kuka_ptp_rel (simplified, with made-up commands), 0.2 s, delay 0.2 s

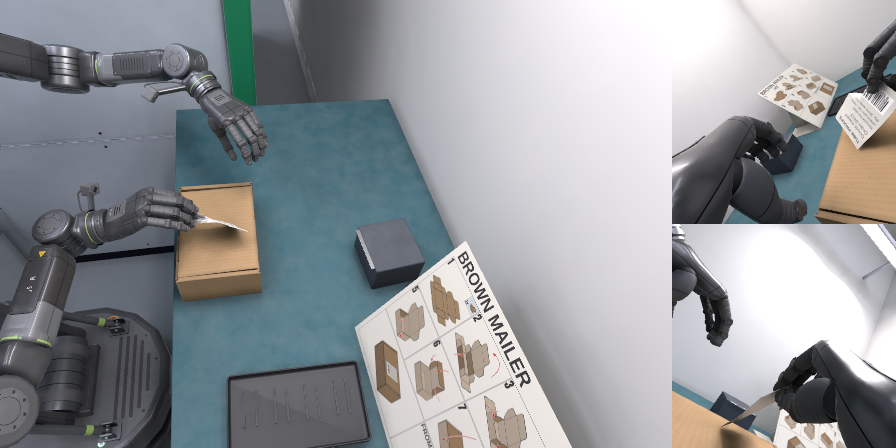R joints 30 20 -80 110 -69 -84 87, 449 -16 1018, 91 -4 -41, 41 -2 91, 0, tips 14 48 122, 20 56 124, 4 58 124, -12 52 121, -27 57 110. L joints 38 35 -30 90 88 -49 -42, 554 120 1025, 29 -45 -85, -45 72 -53, 60, tips 15 -9 124, 21 -84 125, 4 -84 125, -12 -84 122, -28 -87 109. Torso joints 385. Base. Camera 549 -560 1671, 20 58 -79, 97 -21 9

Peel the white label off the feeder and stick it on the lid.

R: PTP_REL {A1 0.75, A2 -0.17, A3 1.05, A4 1.07, A5 1.04, A6 0.34, A7 -1.68}
L: GRIP(60.6)
